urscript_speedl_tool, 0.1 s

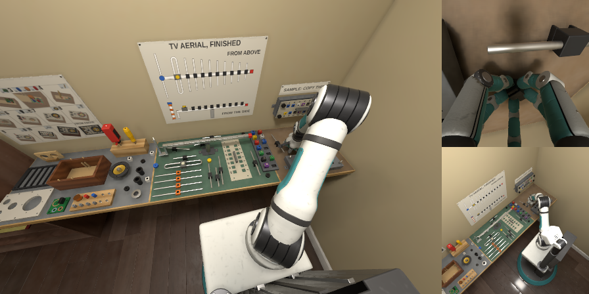R 458 736 620, 23 92 31, 55 -39 74, 24, tips 0 -19 145, 17 -5 144, 14 15 145, -14 15 145, -17 -5 144. Base. Camera 758, 0 77 64, 100 0 0

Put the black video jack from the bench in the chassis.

speedl(in_tool([0.001, 0.027, -0.071, 0.00, 0.00, 0.00]), a=5)
rq_move(241)
set_thumb([0.000, 0.000, 0.000])
set_index([0.014, 0.002, 0.005])
set_middle([-0.001, 0.018, 0.008])
set_ring([0.000, 0.000, 0.000])
set_little([-0.014, -0.002, 0.003])
set_base([0.000, 0.000, 0.00])
